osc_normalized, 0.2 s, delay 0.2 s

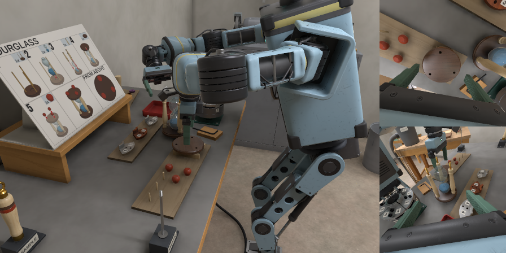R 514 17 130, -51 72 -47, 82 58 0, 110. L 368 247 82, 1 0 -100, 10 -100 0, 110. Base. Camera 198 1089 559, 17 -87 -47, -98 -20 1

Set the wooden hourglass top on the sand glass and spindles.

[0.000, 0.000, 0.000, 0.000, 0.000, 0.000, -0.99, -0.002, -0.001, -0.004, 0.000, 0.000, 0.000, -1.00, 0.000, 0.000, 0.000]
